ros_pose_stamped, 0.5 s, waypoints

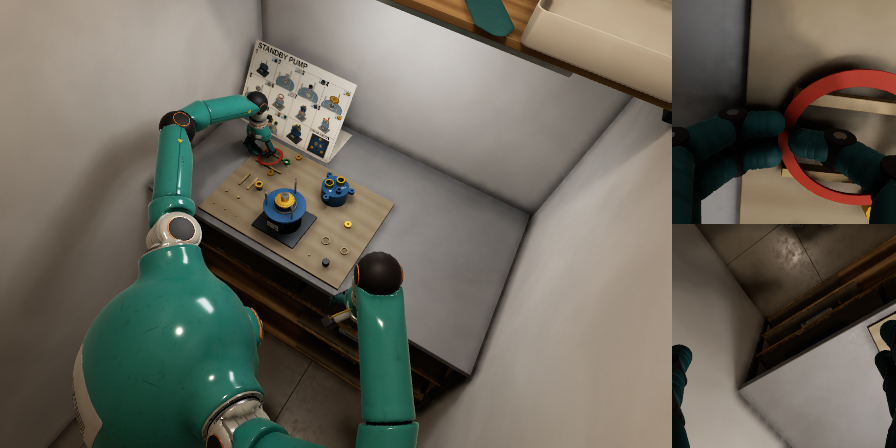R 325 -180 358, 0 0 -100, 0 100 0, 126, tips 0 -75 146, 12 74 147, -12 74 147. L 465 638 17, 1 -1 -100, 57 -82 1, 2, tips 0 11 129, 12 -8 131, -12 -8 130. Base. Camera 72 -377 1145, 36 45 -82, 87 -49 11
right_pose: {position: {x: 0.3251, y: -0.1803, z: 0.3583}, orientation: {x: 0.000, y: -1.000, z: 0.000, w: 0.000}}
right_gripper: {position: 0.1261}
right_thumb: {thumb_x: 0.0000, thumb_y: -0.0749, thumb_z: 0.1456}
right_index: {index_x: 0.0115, index_y: 0.0736, index_z: 0.1467}
right_middle: {middle_x: -0.0115, middle_y: 0.0736, middle_z: 0.1467}
left_pose: {position: {x: 0.4653, y: 0.6381, z: 0.0168}, orientation: {x: 0.955, y: 0.298, z: 0.003, w: 0.004}}
left_gripper: {position: 0.0023}
left_thumb: {thumb_x: 0.0000, thumb_y: 0.0114, thumb_z: 0.1292}
left_index: {index_x: 0.0115, index_y: -0.0077, index_z: 0.1307}
left_middle: {middle_x: -0.0115, middle_y: -0.0082, middle_z: 0.1304}
base: {forward: 0.0000, left: 0.0000, turn_left: 0.000}

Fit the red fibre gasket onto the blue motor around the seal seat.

right_pose: {position: {x: 0.3251, y: -0.1803, z: 0.3584}, orientation: {x: 0.000, y: -1.000, z: 0.000, w: 0.000}}
left_pose: {position: {x: 0.4653, y: 0.6387, z: 0.0420}, orientation: {x: 0.955, y: 0.298, z: 0.003, w: 0.004}}
left_gripper: {position: 0.0000}
left_thumb: {thumb_x: 0.0000, thumb_y: 0.0092, thumb_z: 0.1279}
left_index: {index_x: 0.0115, index_y: -0.0047, index_z: 0.1297}
left_middle: {middle_x: -0.0115, middle_y: -0.0052, middle_z: 0.1294}
base: {forward: -0.0001, left: 0.0000, turn_left: 0.000}
